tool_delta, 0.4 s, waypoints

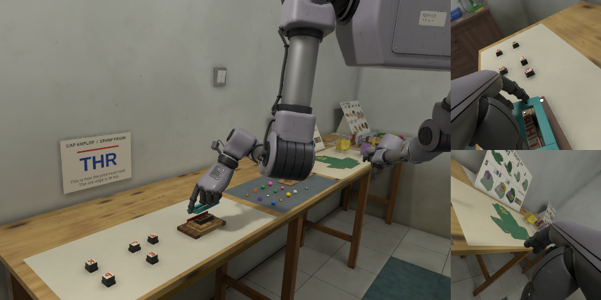R 657 388 1376, 17 91 38, 3 -39 92, 96, tips 15 -12 123, 26 105 124, 5 106 125, -16 106 122, -40 102 103. L -44 402 927, -11 97 22, 61 -11 78, 60, tips 15 4 124, 25 -97 126, 5 -45 63, -12 -43 56, -28 -40 51. Base. Camera 478, 1 24 97, 100 -5 0

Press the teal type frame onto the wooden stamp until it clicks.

R500500500 L488490513502496493485t501484502i499516502m500501501r500501500l500500500 B500500500
